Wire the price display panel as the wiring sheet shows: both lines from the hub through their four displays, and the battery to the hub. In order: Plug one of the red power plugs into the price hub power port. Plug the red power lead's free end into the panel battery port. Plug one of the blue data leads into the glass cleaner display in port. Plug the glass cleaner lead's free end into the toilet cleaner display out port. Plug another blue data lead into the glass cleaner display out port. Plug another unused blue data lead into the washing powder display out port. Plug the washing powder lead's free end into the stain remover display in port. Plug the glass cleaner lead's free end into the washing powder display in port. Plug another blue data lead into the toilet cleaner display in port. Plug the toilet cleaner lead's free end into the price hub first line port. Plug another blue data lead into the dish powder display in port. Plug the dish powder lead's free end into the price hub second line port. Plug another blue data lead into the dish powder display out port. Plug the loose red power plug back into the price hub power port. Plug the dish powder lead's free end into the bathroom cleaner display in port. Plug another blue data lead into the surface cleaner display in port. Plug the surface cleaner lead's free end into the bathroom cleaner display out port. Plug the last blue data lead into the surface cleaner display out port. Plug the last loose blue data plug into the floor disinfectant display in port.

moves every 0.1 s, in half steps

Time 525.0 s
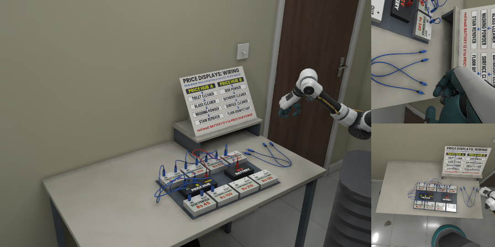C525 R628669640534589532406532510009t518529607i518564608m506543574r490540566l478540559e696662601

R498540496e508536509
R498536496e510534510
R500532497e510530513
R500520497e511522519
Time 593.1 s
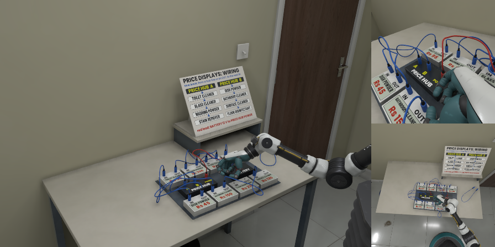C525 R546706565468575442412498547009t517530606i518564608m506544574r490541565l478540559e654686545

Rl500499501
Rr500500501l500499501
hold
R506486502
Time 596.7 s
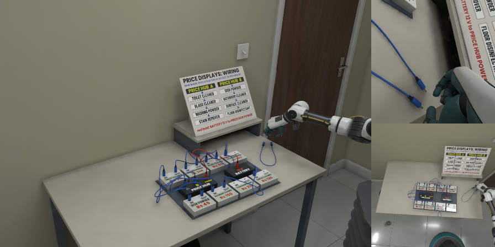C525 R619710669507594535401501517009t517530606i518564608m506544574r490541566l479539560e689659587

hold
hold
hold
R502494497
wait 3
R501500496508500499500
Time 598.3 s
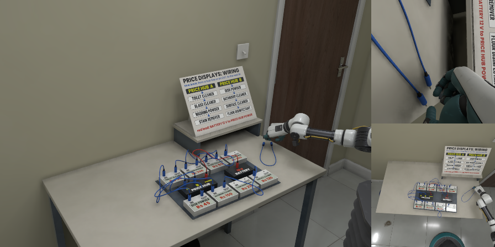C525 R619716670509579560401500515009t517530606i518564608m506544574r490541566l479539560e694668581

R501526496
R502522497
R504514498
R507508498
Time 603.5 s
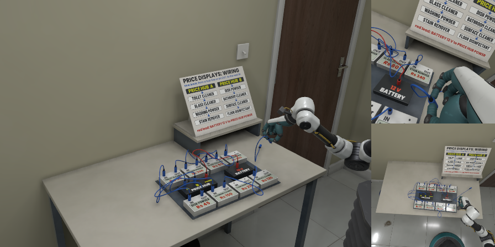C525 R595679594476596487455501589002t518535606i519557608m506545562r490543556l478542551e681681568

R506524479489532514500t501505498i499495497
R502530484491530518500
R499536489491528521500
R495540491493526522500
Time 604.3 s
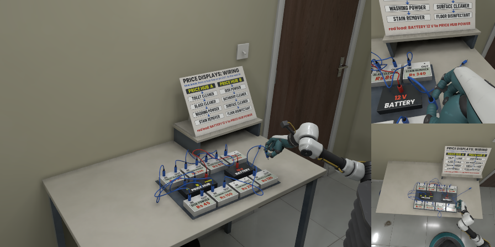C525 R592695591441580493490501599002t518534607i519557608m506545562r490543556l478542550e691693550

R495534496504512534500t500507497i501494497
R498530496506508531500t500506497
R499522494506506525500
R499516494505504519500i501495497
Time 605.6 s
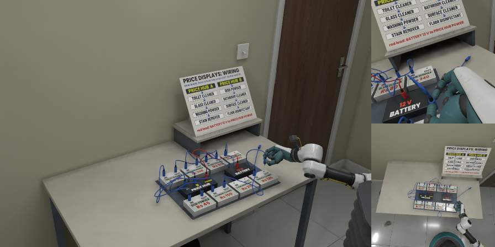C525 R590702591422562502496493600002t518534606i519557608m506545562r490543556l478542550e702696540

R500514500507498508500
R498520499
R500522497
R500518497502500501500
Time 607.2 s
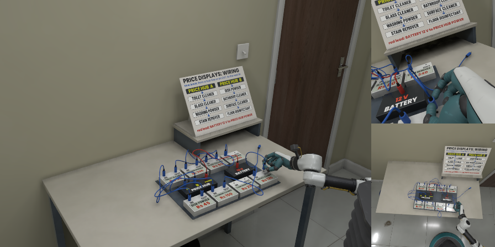C525 R590709592419558504496488599002t519535606i519557608m506545563r490543556l478542550e704697537

Rt503526482i506476482
R498506499i506476482
R500508497m500500499r500500499
hold
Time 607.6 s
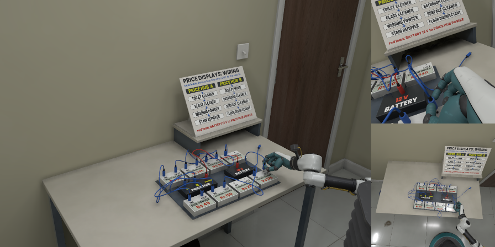C525 R590709592419558504496488599001t519535607i518557608m506545563r490543557l478542551e704697537

Rt502526481
R498508499
hold
hold
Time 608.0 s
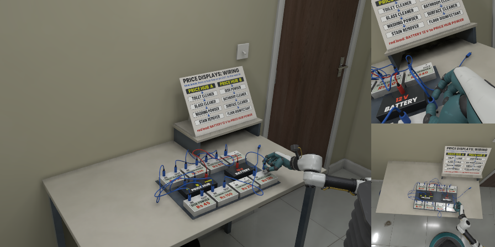C525 R590709591419558504496488599001t519535607i518557608m506545562r490543556l478542551e704697537

R498498499t501522485i505480486
R498486499t501519487i504482488
R498482499t500517489i503484490
Rt500514491i503486491r500501499l500500499
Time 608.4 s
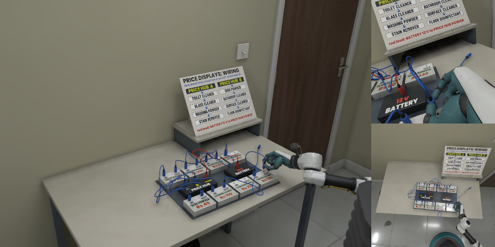C525 R590708592419559503496489599001t519535607i518557608m506545562r490543556l478542551e704697538

R500494497t499509495i502490495m500501499
Rt499506497i501493496
hold
Rm500500501
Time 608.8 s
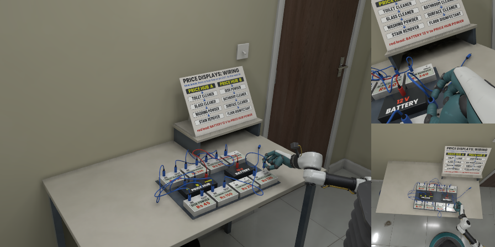C525 R590707591419559503496489599002t517535607i519557608m506546562r490543555l478542550e704696538

Ri500494496
R498498499t500505497
hold
R498498499
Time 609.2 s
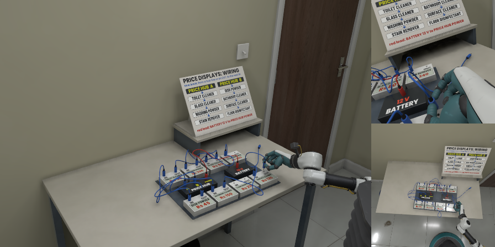C525 R590707592419559503496489599002t517534606i518557608m506546563r490543555l478542550e704697538

hold
hold
R498498499496500499500
R498498499491500498500
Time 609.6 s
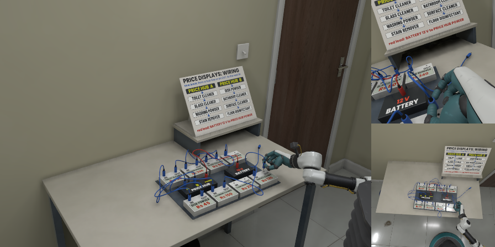C525 R590708592419559502496491599002t517534606i518557608m506546563r490543555l478542550e704696538

R500496497491500498500
R501496498491500498500
R501498498491500498500
R498500499491500498500
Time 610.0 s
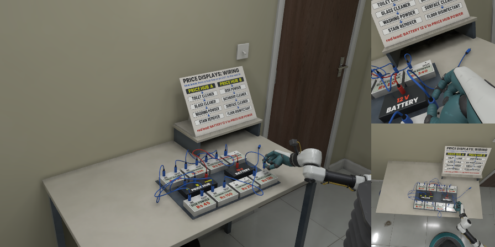C525 R590708591420560498496497600002t517534606i518557608m506546563r490543555l478542550e703696540

R498500499494500498500
R500500497496500499500
R500502497
R500506497
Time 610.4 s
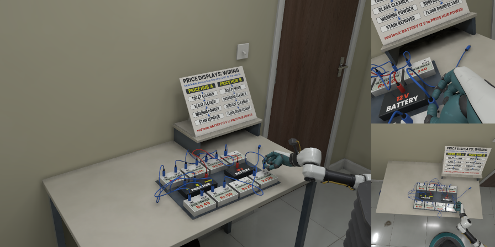C525 R590708591420560497496500600002t517534606i518557608m506546563r490543555l478542550e703696540

R500508497
R501506498
R500504500
hold
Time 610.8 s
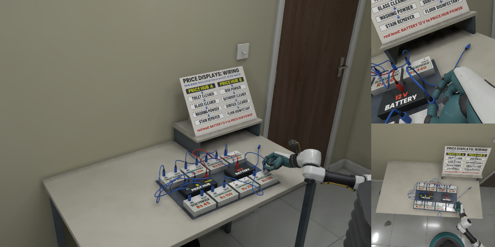C525 R590710591420560497496500600002t517534606i518557608m506546563r490543555l478542550e703696540

Rt501506498m500499500
Rt501508497i502493496
Rt501509496i502491495
R500498497t502515492i503486491m500500501r500499501l501499501
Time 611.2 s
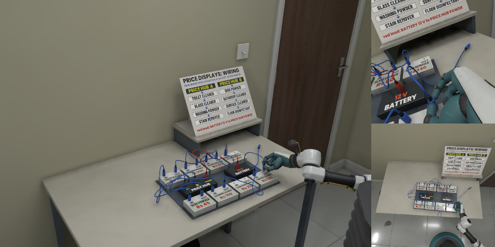C525 R590710591420560497496500600002t518534606i519557608m506545563r490543555l478542550e703696540

Rt501517491i502484490
R498500499t501515492i502486491m500501500
R498504499t501513493i502488492m500500499r500501499l500501500
R498504499t501514492i501487491
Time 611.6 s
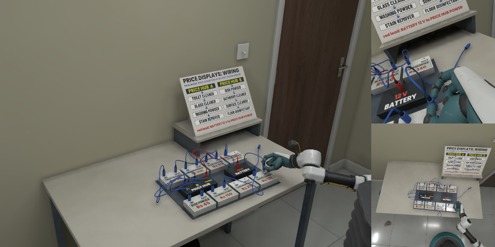C525 R590711591420560497496500600001t519534607i522556608m506545563r490543556l478542551e703696540

R498504499t501517490i500485489
Rt502520488i500483488
Rt503522486i502481486
Rt503525483i504479484
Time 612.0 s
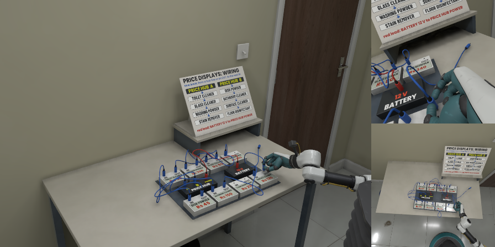C525 R590711591420560497496500600002t518534607i519557607m506545562r490543556l478542551e703696540

Rt504527480i505477482
hold
hold
R501500498500502487500
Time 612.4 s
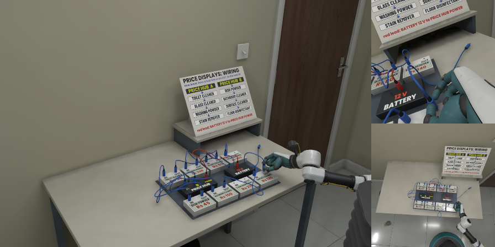C525 R590711592421561497496500600002t519534608i519556607m506545562r490543556l478542551e703696540

R502500497500502477500
R501496496501500473500t502526480i505479484
R502498497501500476500t501522484i504482488
R502502497501500483500t502524482i505480486
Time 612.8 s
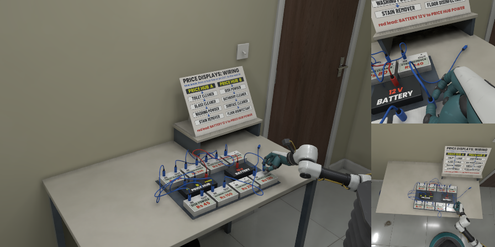C525 R591711592432573498496500600002t519534608i519557607m506545562r490543556l478542551e698697539

R504508498t502526480i505478484
R505516497t502527479i505477483
R505524497
R504528498
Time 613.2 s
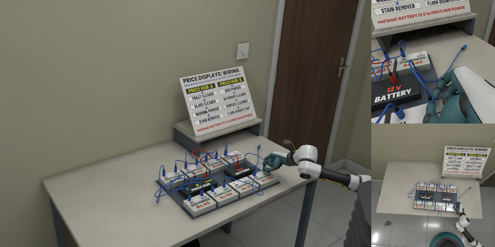C525 R591713591433574498496499600001t520535607i519557607m506545562r490543556l478542551e697697539

R501530498
R501528498
hold
R500520497
hold
R498520496
R497520498
R498512499
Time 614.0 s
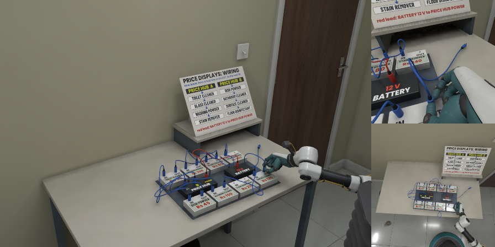C525 R592714591433574498496499600001t519535607i519557607m506545562r490543556l478542551e697697538

R498506499
R496500499
R496498499
R496498499
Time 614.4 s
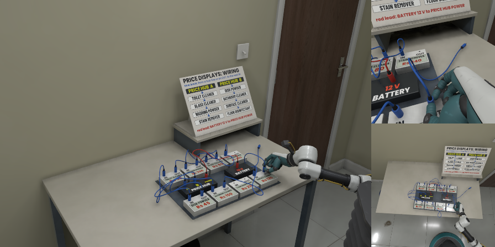C525 R592714591434575498496500600001t519535607i519557608m506545562r490543556l478542551e697697539

Rt502521486i504481487
Rt500508496i501493496
Rt500499500i500501500
Rt500497500i500503500
Rt501494500i500506500
Rt500493501i499508500m500499505r500498504l500498503
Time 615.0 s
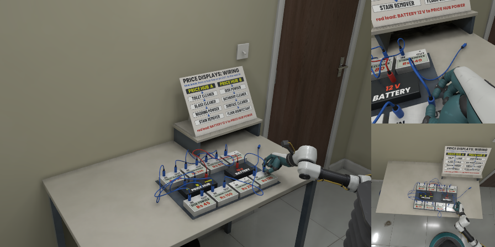C525 R591714591434575498496500600006t519532607i518560608m506545562r490543556l478542551e697697538

R498496499t499496500i499505500m500498507l500499503
Rt498500499i499502500m500499509r500498507l501498506
R501494498r500499504l500499504
R508488499m500500504r500500504l500500503
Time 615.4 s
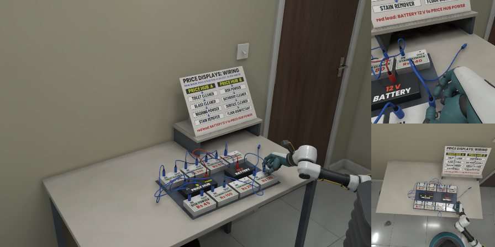C525 R591713592434575498496500600010t517529606i517565608m506543572r490541563l478540557e697697538

R516478500r500500502l500500502
R524466499m500500502r500500502
R528462499r500500502
R520474498l501500501
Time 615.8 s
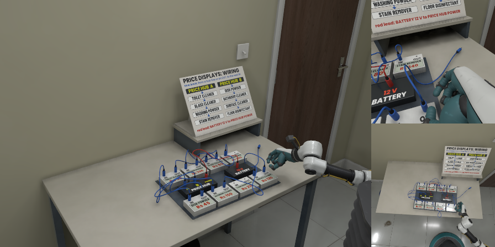C525 R596707592434575498496500600010t517530606i517565608m506543574r490541565l478540558e702695543

R507488498r500499501
Rl500499501
hold
hold
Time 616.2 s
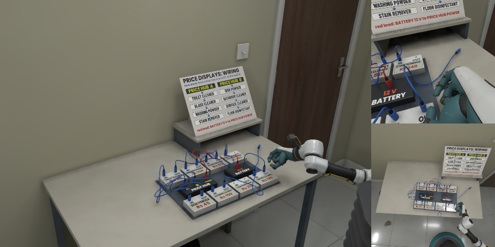C525 R597707592434575498496500600010t517530606i517565608m506543574r490540566l478539560e703695544

R506474499501498498500
R510450500504496495500
R511440506510488487500
R506448512513482480500
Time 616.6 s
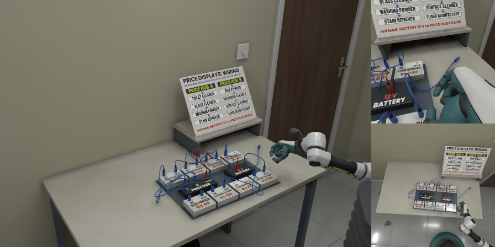C525 R598699592437578498492497600010t517530606i517565608m506543574r490540566l478539560e704692550

R500462520514478476500
R494478523515478474500
R491488531517478472500
R488494534517478472500
